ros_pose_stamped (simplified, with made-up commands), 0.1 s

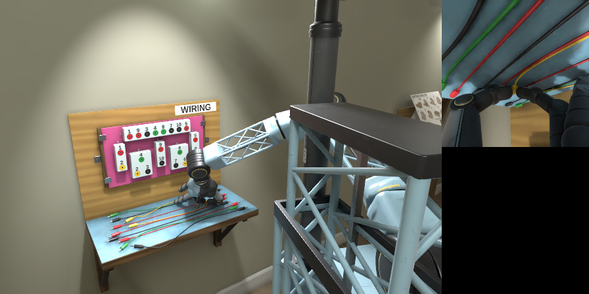R -242 785 751, 15 54 -83, -91 40 9, 5, tips 0 -17 158, 30 122 160, 0 11 160, -30 122 159. Base. Camera -377 -357 1342, 17 94 -29, 98 -18 -1
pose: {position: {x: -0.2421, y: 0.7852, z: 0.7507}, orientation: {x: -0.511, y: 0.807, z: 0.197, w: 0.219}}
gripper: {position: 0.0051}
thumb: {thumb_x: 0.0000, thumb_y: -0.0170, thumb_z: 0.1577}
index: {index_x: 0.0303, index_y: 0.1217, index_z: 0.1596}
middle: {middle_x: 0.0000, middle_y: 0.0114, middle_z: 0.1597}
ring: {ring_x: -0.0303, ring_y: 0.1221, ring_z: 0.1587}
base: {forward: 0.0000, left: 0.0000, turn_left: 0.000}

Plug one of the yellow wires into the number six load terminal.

pose: {position: {x: -0.2436, y: 0.7833, z: 0.7623}, orientation: {x: -0.513, y: 0.806, z: 0.194, w: 0.222}}
gripper: {position: 0.0000}
thumb: {thumb_x: 0.0000, thumb_y: -0.0143, thumb_z: 0.1559}
index: {index_x: 0.0303, index_y: 0.1202, index_z: 0.1612}
middle: {middle_x: 0.0000, middle_y: 0.0049, middle_z: 0.1567}
ring: {ring_x: -0.0303, ring_y: 0.1189, ring_z: 0.1613}
